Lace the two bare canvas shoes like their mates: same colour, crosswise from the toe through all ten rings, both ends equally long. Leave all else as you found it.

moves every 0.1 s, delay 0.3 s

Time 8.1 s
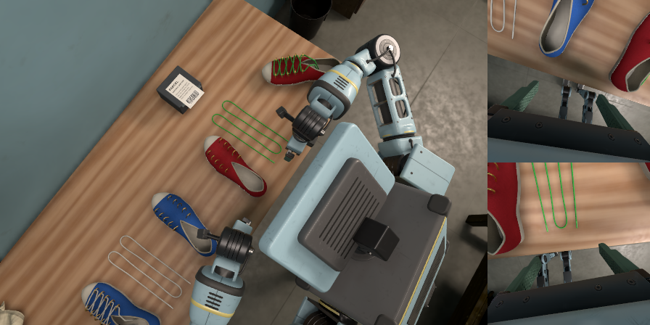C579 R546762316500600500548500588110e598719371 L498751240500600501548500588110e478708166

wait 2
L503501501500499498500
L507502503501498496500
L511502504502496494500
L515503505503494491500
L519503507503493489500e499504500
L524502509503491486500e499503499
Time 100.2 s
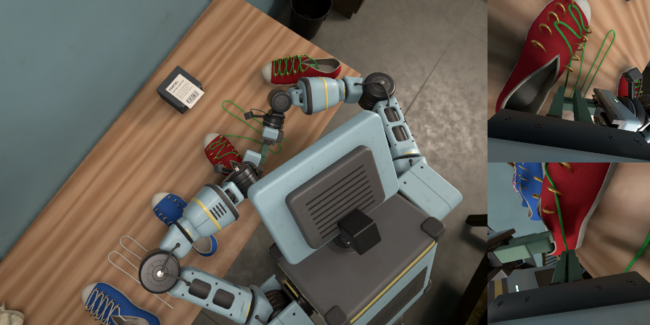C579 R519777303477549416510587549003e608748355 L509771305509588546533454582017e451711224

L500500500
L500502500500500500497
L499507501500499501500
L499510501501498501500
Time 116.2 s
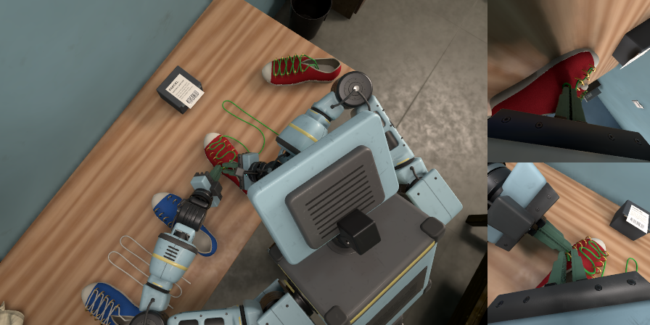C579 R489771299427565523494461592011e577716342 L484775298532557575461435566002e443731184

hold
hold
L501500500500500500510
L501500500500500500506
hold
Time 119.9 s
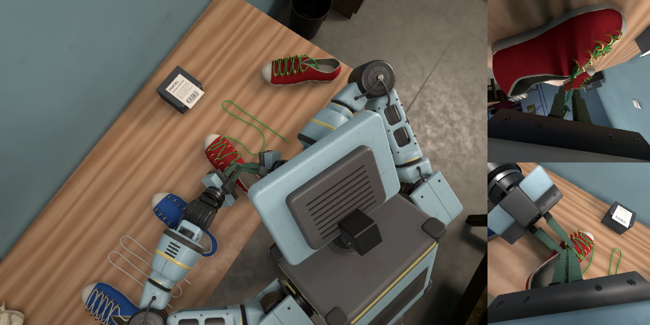C579 R504758298427565522493461592003e587707346 L499763297547552571447452570014e443727187

hold
hold
R500500500500500500510
R500500500500500500507
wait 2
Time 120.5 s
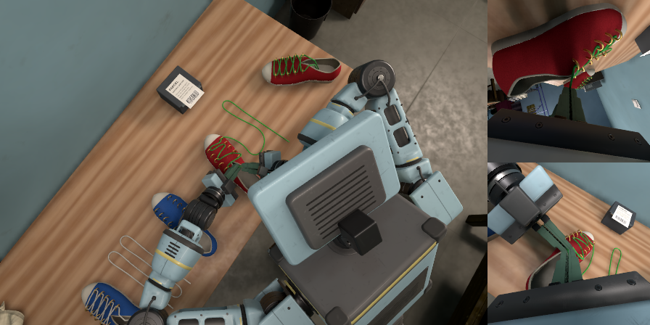C579 R504758298427565522493461592003e587707346 L499763297547551571447452570002e443727187

R503497499
R509492498
R510493500498498498500 L500499499500501501500
R505499505494494496503 L498500498500503502500
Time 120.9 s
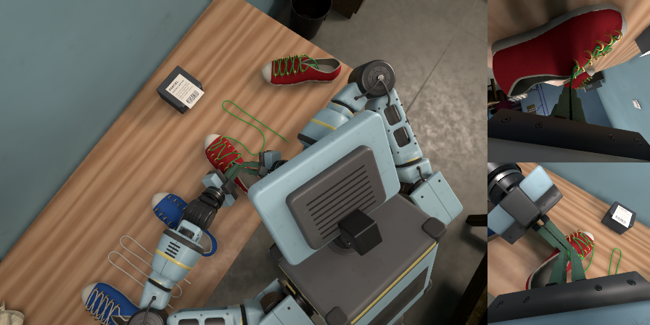C579 R504758297427565522493461592009e587707346 L499764297547552571447452570002e443727187

R498505511490491495500 L496500497500506504500
R494509514488490494500 L494501495500509507500
R491511515487489493500 L493500493500512508500
R491512515487488493500 L492500492500513509500
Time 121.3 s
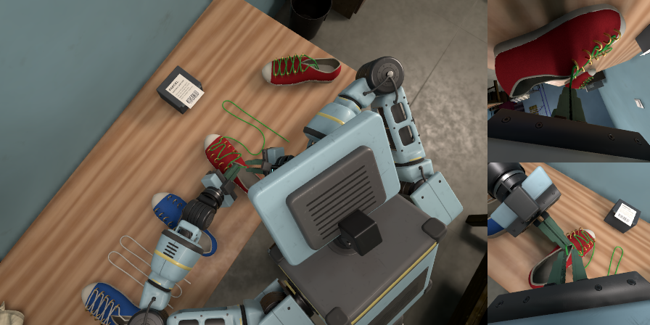C579 R507757298429569514486467594012e593706348 L498763296549553570451450572002e443727187

R491512516487488493500 L492500492500513509500
R491511516488489493500 L492500492500513509500
R491511515488489494500 L493500493499512508500
R492512515487488494500 L494501494499510507500
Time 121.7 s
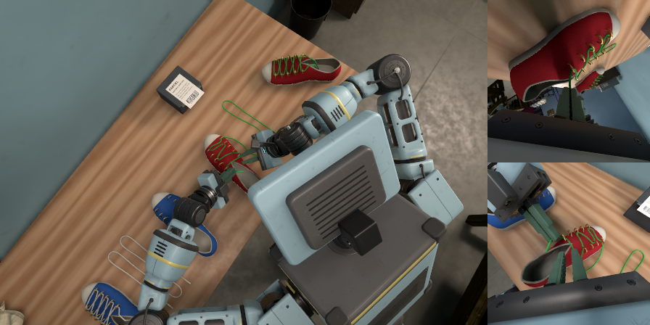C579 R504762305437577487468489594012e601713353 L495763293553559561471445579002e443729186

R492512515487488493500 L495501496500507505500
R492511514487488493500 L497500497500505503500
R491511514487488494500
R491512514488488494500
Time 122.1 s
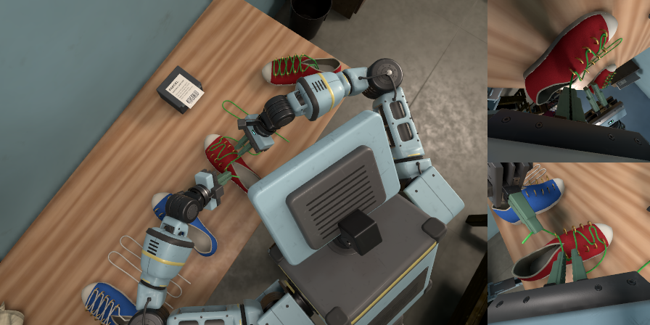C579 R500767312449577462452512587012e601723355 L492764290556566551491443582002e443729187

R492511514489489494500
R493509512489491494500
R494509507492493496500
R494510498496496498500
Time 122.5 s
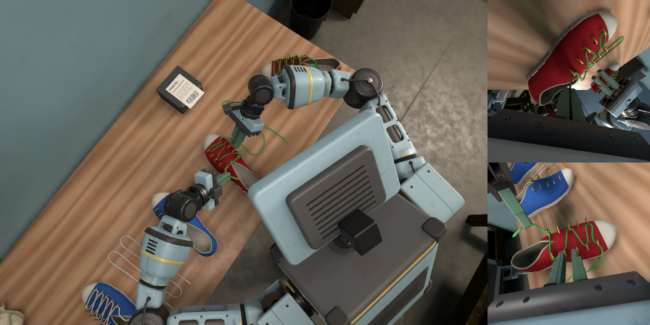C579 R496771318466572439439533572012e592735352 L492764290556567549495444582002e443729187

R495510493
R497509493
R498506495
hold
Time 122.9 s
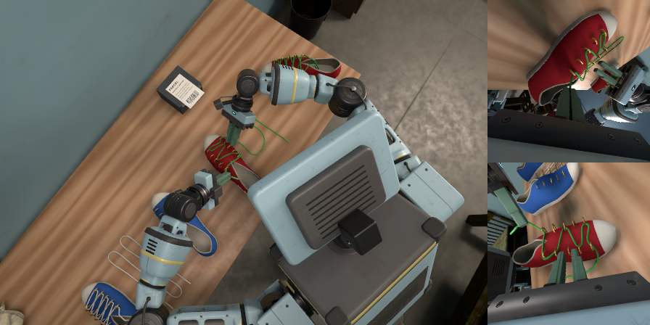C579 R493775319476567429435543563012e582740347 L491764290556567549495443582002e443729187

R500500499
R500500500500500500488
hold
hold
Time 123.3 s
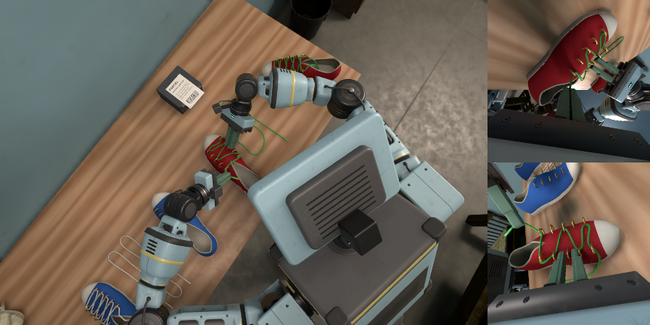C579 R492777318476567430435543563012e581742346 L492764290556566549495443582002e443729187

hold
L499500499500501501500
L497500494500503502500
L495500488500504503500
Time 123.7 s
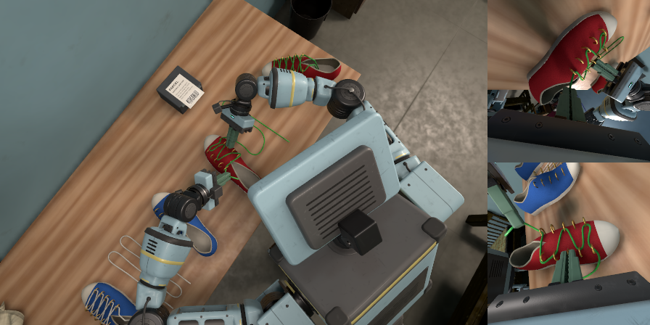C579 R492777318476567430435543563003e581742346 L492764290556566549495443582002e443729187

L491500480500507505500e501497485
Re501497502 L488500474500510507500e502496482
L487499470500512508500e503497482
L486498468499512508500
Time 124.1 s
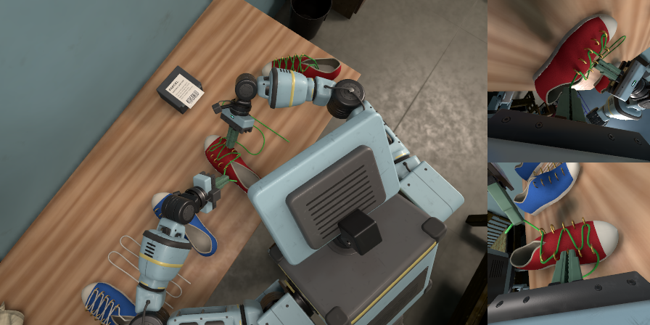C579 R492777318476567429435543563003e581742346 L490764286556569547501443582002e443729185

L487498466499511508500
L488496465499511507500
L488495464499511507500
L487495464499510507500
